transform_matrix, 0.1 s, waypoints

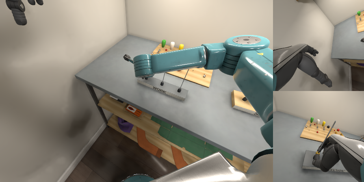R 569 -228 897, 37 9 -93, 35 -94 5, 2, tips 18 33 107, 19 57 108, 6 44 67. L 500 92 1245, 3 14 -99, -100 6 -2, 96, tips 15 12 123, 21 -106 124, 4 -106 125. Base. Head -19 50. Camera 155 -25 1320, 60 -21 -77, -33 -95 0
right matrix: 0.862 0.350 0.367 0.569 0.343 -0.935 0.086 -0.228 0.373 0.052 -0.926 0.897; gripper: 0.002; thumb: 0.018 0.033 0.107; index: 0.019 0.057 0.108; middle: 0.006 0.044 0.067
left matrix: -0.053 -0.998 0.032 0.500 -0.989 0.057 0.138 0.092 -0.140 -0.025 -0.990 1.245; gripper: 0.096; thumb: 0.015 0.012 0.123; index: 0.021 -0.106 0.124; middle: 0.004 -0.106 0.125
base: 0.000 0.000 0.000
head: -0.333 0.880

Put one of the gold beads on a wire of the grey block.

right matrix: 0.862 0.350 0.367 0.569 0.343 -0.935 0.086 -0.228 0.373 0.051 -0.926 0.893; gripper: 0.000; thumb: 0.018 0.034 0.106; index: 0.019 0.052 0.106; middle: 0.006 0.044 0.066
left matrix: -0.052 -0.998 0.030 0.500 -0.990 0.056 0.133 0.092 -0.135 -0.022 -0.991 1.246
head: -0.330 0.880
